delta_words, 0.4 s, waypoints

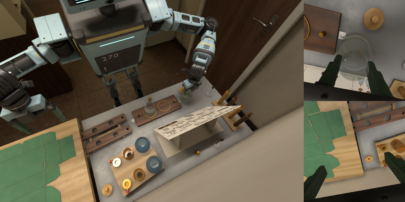R -404 500 199, 7 98 -16, 90 1 43, 110. L 248 761 531, 0 100 0, 90 0 43, 47. Base. Camera 1604, 0 86 52, 100 0 0

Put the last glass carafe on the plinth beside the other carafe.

R right 0 L left 44 up 53 near 14 tipnear 1 close 10 B500500500
